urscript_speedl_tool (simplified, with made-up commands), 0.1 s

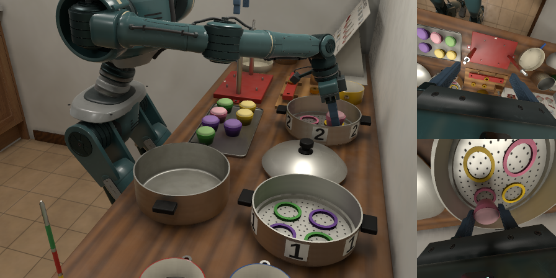R 356 488 992, 31 95 -8, 22 0 98, 52. L 109 254 1336, 0 100 0, 32 0 95, 110. Base. Camera 552, 0 49 87, 100 0 0

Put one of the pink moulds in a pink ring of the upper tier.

right: speedl(in_tool([0.026, -0.002, 0.091, 0.00, 0.00, 0.00]), a=5)
right: rq_move(139)
left: speedl(in_tool([0.000, 0.000, 0.000, 0.00, 0.00, 0.00]), a=5)
left: rq_move(0)
set_base([0.000, 0.000, 0.00])
